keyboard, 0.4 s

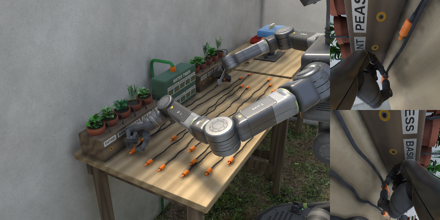R 301 701 1752, 47 74 48, -72 0 70, 2, tips 18 34 106, 19 59 108, 6 44 65, -10 41 58, -21 41 53. L -163 700 1072, -32 74 -59, 88 0 -47, 2, tips 18 -34 106, 18 -59 108, 6 -44 65, -10 -40 58, -21 -40 52. Base. Camera 1524, -3 44 90, 100 6 0

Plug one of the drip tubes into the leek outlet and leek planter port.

R> d1 r19 q12 l3 x2 thumb 0 -1 1 index 0 1 1 middle 0 1 0 ring 0 1 -1 L> d13 r16 w17 e9 l1 x2 thumb 0 1 1 index 0 -1 1 middle 0 -1 0 ring -1 -1 -1 little 0 -1 -1
